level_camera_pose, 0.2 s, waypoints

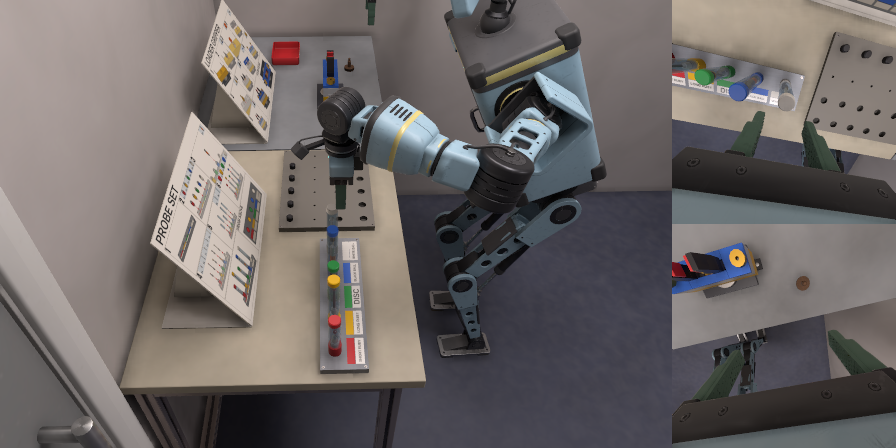R 108 718 1680, 0 100 0, -2 0 100, 110. L 9 755 850, 0 100 0, -2 0 100, 50. Base. Camera 935, 0 70 71, 100 0 0
R527679670500600500498500600110 L502689462500600500498500600050 B500500500

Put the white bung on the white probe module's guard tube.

L512685463500600500497500600064
